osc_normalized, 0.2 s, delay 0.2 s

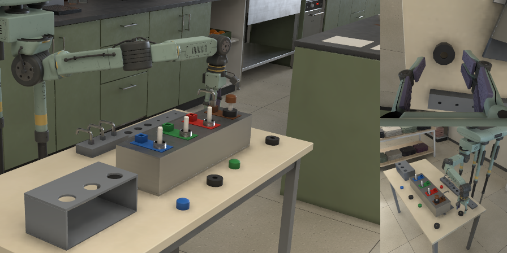R 648 477 64, 0 0 -100, 17 -99 0, 67. Base. Camera 1782 -1434 753, -51 80 -32, 83 56 5

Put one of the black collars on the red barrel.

[-0.003, 0.005, -0.071, 0.000, 0.000, 0.000, -0.11, 0.000, 0.000, 0.000]
